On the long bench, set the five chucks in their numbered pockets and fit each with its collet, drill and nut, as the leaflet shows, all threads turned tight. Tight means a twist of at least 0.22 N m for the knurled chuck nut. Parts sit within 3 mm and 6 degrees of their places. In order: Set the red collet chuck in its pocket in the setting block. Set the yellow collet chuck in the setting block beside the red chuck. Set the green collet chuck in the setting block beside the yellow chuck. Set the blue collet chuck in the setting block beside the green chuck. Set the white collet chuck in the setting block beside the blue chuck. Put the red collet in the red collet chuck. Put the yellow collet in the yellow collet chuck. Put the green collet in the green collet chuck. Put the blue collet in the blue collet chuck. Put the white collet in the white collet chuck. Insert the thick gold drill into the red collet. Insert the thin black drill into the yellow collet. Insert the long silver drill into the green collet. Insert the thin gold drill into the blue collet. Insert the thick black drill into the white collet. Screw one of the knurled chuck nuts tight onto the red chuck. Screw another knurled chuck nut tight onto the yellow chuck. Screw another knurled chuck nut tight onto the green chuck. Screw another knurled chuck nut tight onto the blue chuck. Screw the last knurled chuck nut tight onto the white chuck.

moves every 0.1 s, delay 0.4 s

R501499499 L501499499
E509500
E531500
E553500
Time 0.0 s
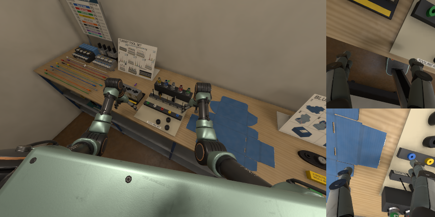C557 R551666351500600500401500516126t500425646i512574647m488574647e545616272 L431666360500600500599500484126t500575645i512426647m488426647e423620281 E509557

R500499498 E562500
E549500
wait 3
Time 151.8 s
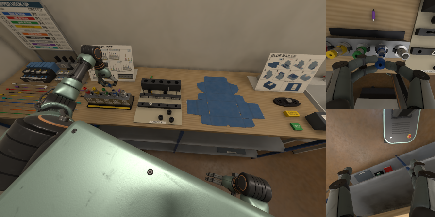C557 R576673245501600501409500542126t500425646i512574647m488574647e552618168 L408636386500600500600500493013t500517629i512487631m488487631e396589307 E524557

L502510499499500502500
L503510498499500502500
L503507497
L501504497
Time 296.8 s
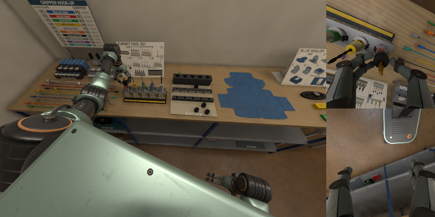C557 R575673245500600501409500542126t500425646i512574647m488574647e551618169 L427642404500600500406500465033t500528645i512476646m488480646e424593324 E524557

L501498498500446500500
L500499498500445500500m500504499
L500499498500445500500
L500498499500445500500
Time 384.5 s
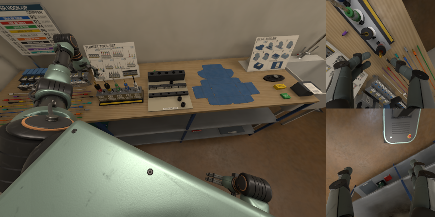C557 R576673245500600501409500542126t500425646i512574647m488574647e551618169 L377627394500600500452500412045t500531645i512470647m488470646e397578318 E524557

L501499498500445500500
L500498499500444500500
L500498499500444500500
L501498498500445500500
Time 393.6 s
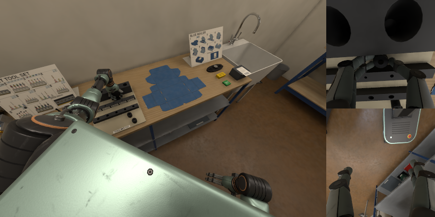C557 R575673245500600501409500542126t500425646i512574647m488574647e551618169 L405675392500600500595500531030t500526645i512479646m488479647e413600314 E524557

L500463498
L500455499500499500500t500482493i500515495m500515495
L500451499500498500500t500479491i500517493m500516494
L500450502502494499500t500477490i500519493m500518493
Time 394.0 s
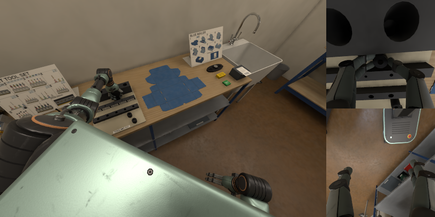C557 R575673245500600501409500542126t500425646i512574647m488574647e551618169 L405673392500600500595500531026t500523645i512480646m488479646e412600313 E524557

L498450504503488498500
L497451506504483498500
L497450507504482498500
L497452507504482498500
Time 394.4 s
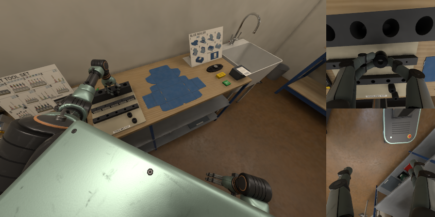C557 R575673245500600501409500542126t500425646i512574647m488574647e551618169 L405656392500600501595500532026t500523645i512481646m488480646e405597312 E524557

L497451507504481498500
L497452507504482498500
L497452507505483498500
L497458506504484498500
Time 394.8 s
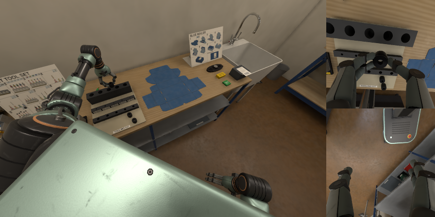C557 R576673245500600501409500542126t500425646i512574647m488574647e551618169 L404636395502600506586495551025t500523645i512481646m488480646e399589313 E524557

L498466504503487499500
L499474503503490499500
L500483501502494499500
L500490500501497500500
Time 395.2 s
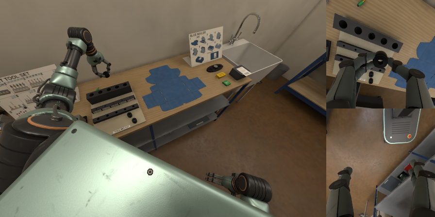C557 R576673245500600501409500542126t500425646i512574647m488574647e551618169 L402616399502599513569489572025t500523645i512481646m488480646e397582315 E524557

hold
L501498498
hold
hold
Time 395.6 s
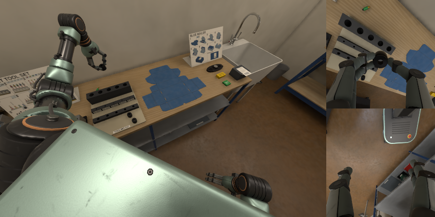C557 R575673245500600501409500542126t500425646i512574647m488574647e551618169 L401605401501598517557485581025t500523645i512481646m488480646e397579317 E524557

hold
B499500503
B497500513
B495501528
B492501543
B488502556
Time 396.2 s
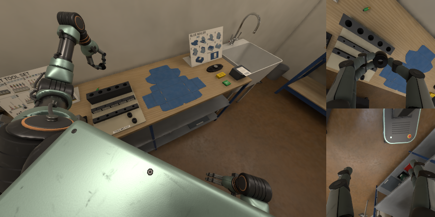C557 R575673245500600501409500542126t500425646i512574647m488574647e551618169 L401605401501598517556485581025t500523645i512481646m488480646e397578318 E524557

B486502565
B485502572
B485501576
B484502575
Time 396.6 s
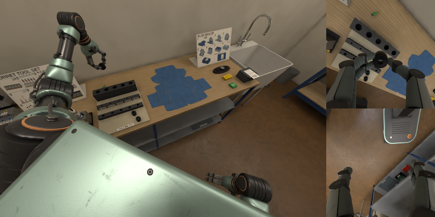C557 R575673245500600501409500542126t500425646i512574647m488574647e550618168 L401604401501598517556485581025t500523645i512481646m488480646e396578317 E524557

B485502570
B487502566
B489501555
B491501543
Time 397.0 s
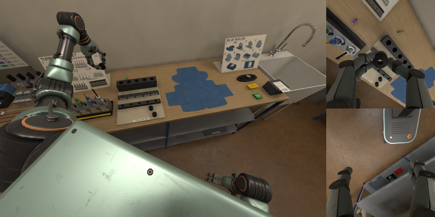C557 R576673245501600501409500542126t500425646i512574647m488574647e551618169 L401605401501598517556485581025t500523645i512481646m488480646e398578317 E524557

L502498499 B494500528
B498500514
hold
hold
